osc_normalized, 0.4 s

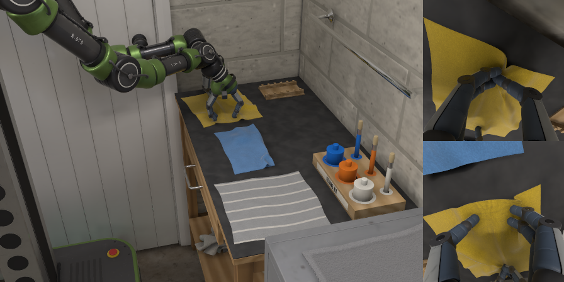R 619 109 816, -1 0 -100, -99 12 1, 50, tips 0 -34 145, 12 36 146, -12 31 146. L 620 276 815, -2 0 -100, 94 34 -2, 0, tips 0 7 141, 12 5 144, -12 -2 141. Base. Camera 279 -1359 1649, 16 83 -53, 97 -22 -5

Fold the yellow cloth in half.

[0.000, 0.000, 0.000, 0.000, 0.000, 0.000, 0.59, 0.000, -0.068, 0.022, 0.000, 0.046, 0.010, 0.000, 0.058, 0.013, 0.000, 0.000, 0.000, 0.000, 0.000, 0.000, 1.00, 0.000, 0.000, 0.000, 0.000, 0.000, 0.000, 0.000, 0.000, 0.000, 0.000, 0.000, 0.000]
